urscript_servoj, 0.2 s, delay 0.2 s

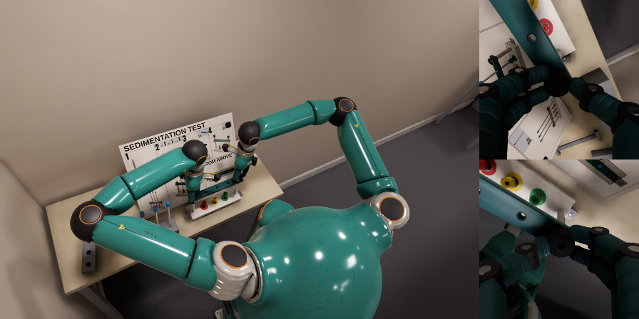R joints 112 32 -86 100 106 -78 136, 369 41 1006, -1 0 -100, 68 -73 0, 17, tips 0 -17 145, 12 17 146, -12 17 146. L joints 82 77 -63 129 -81 90 -134, 343 222 1006, 0 0 -100, -91 41 0, 17, tips 0 17 145, 12 -17 146, -12 -16 146. Torso joints 485. Base. Camera -137 381 1888, 52 -33 -79, -37 -92 14
servoj([1.9480, 0.5579, -1.5041, 1.7511, 1.8501, -1.3566, 2.3666]) # right
rq_move(221) # right
set_thumb([0.000, -0.017, 0.145]) # right
set_index([0.012, 0.017, 0.146]) # right
set_middle([-0.012, 0.017, 0.146]) # right
servoj([1.4381, 1.3421, -1.0986, 2.2520, -1.4149, 1.5633, -2.3304]) # left
rq_move(221) # left
set_thumb([0.000, 0.017, 0.145]) # left
set_index([0.012, -0.017, 0.146]) # left
set_middle([-0.012, -0.016, 0.146]) # left
set_torso([0.485])
set_base([0.000, 0.000, 0.0000])

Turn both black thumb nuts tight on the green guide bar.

servoj([1.9872, 0.5608, -1.5574, 1.7459, 1.8874, -1.3078, 2.8976]) # right
rq_move(252) # right
set_thumb([0.000, -0.006, 0.141]) # right
set_index([0.012, 0.010, 0.143]) # right
set_middle([-0.012, 0.009, 0.144]) # right
servoj([1.4072, 1.3373, -1.0651, 2.2476, -1.4206, 1.5786, -2.8832]) # left
rq_move(251) # left
set_thumb([0.000, 0.007, 0.141]) # left
set_index([0.012, -0.009, 0.143]) # left
set_middle([-0.012, -0.008, 0.143]) # left
set_base([0.000, 0.000, -0.0001])
